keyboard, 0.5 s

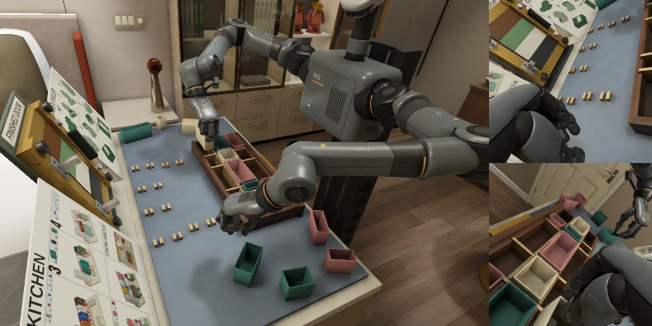R -84 500 884, -1 100 2, 52 2 -86, 0, tips 17 40 123, 24 55 124, 6 54 124, -14 42 57. L 24 521 489, -2 100 1, 95 3 -32, 15, tips 17 -31 124, 25 -63 125, 6 -63 124, -13 -40 66. Base. Camera 632, 4 56 83, 100 -7 0

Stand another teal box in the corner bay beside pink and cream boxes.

L> d7 f16 s32 e4
